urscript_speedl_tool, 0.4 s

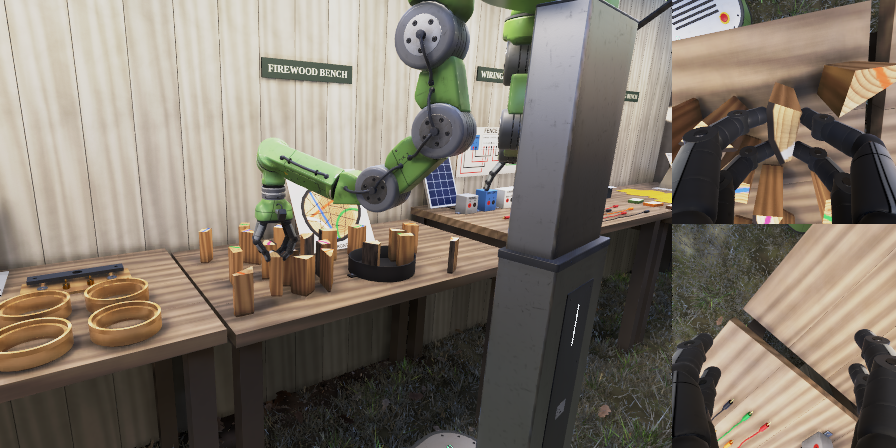R 622 232 1495, 0 100 -1, -97 0 22, 126, tips 18 -74 147, 18 74 147, -18 74 147, -18 -74 147. L -154 350 1049, 0 100 0, -93 -1 -36, 25, tips 19 20 146, 18 -21 146, -18 -15 146, -18 14 146. Base. Camera 484, 1 25 97, 100 -2 0

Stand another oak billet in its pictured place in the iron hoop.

speedl(in_tool([0.000, 0.000, 0.000, 0.00, 0.00, 0.00]), a=5) # right
rq_move(0) # right
set_thumb([0.000, 0.000, 0.000]) # right
set_index([0.000, 0.000, 0.000]) # right
set_middle([0.000, 0.000, 0.000]) # right
set_ring([0.000, 0.000, 0.000]) # right
speedl(in_tool([-0.029, -0.039, -0.236, 0.00, 0.00, 0.26]), a=5) # left
rq_move(236) # left
set_thumb([0.000, -0.004, -0.002]) # left
set_index([0.000, 0.005, -0.004]) # left
set_middle([0.000, 0.003, -0.003]) # left
set_ring([0.000, -0.003, -0.002]) # left
set_base([0.000, 0.000, 0.000])
